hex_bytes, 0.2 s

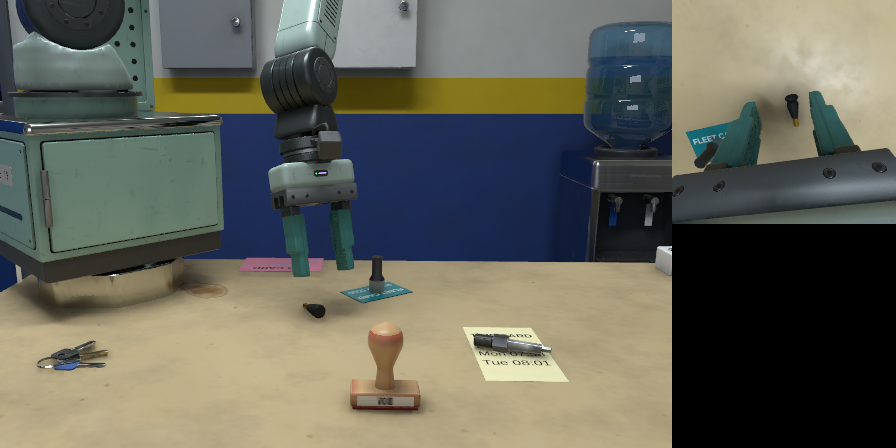R -16 214 751, 13 96 -23, -87 0 -49, 50. Camera 282, 0 21 98, 100 0 0

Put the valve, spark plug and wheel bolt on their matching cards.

7B88248118007E881178E
